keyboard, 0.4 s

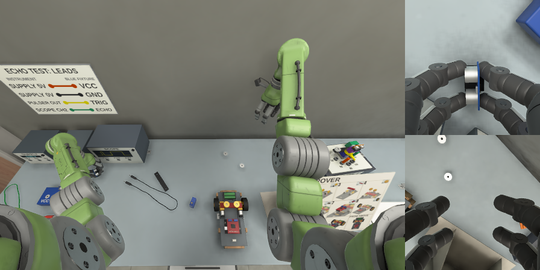R 267 476 478, 0 100 0, 72 0 69, 42, tips 19 -29 147, 18 29 147, -18 29 147, -18 -29 147. L -555 768 357, 0 100 0, -79 0 -62, 8, tips 18 11 147, 18 -13 147, -18 -11 146, -18 13 146. Base. Head 0 52. Camera 1607, 0 79 62, 100 0 0

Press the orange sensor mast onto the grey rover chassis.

R> d64 f62 s7 e30 x1 L> d54 r26 s15 x8
